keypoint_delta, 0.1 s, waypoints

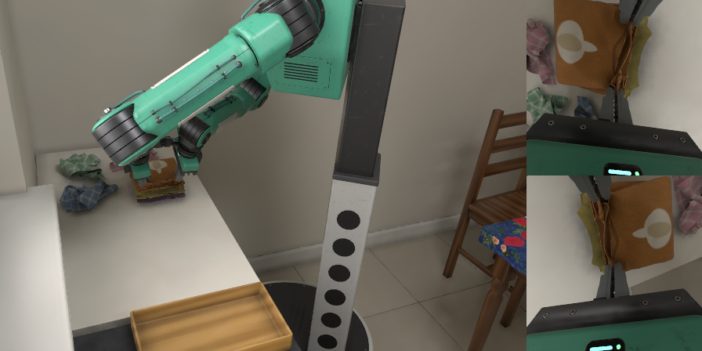R -208 774 1356, -28 90 34, -35 -42 84, 3. L -311 777 1314, -4 90 44, 36 42 -83, 3. Base. Camera 1633, 3 49 87, 100 -7 0

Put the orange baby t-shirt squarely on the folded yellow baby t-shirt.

R501500499498499504501502497 L500500500498499503502503496 B500500500
